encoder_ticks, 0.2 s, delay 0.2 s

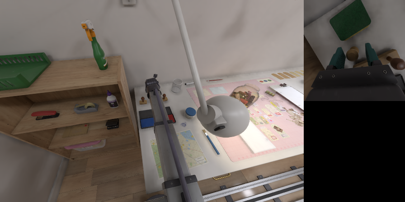R joints -89 173 179 -9 -60 -163, 88 842 52, 14 49 -86, 96 -28 0, 56. Torso joints 491. Base. Camera -31 247 618, 12 65 -75, 98 -19 0
1034,173,179,1945,1361,198,56,491,0,0,2048

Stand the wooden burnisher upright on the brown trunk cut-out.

1034,174,179,1947,1358,198,16,491,0,0,2048
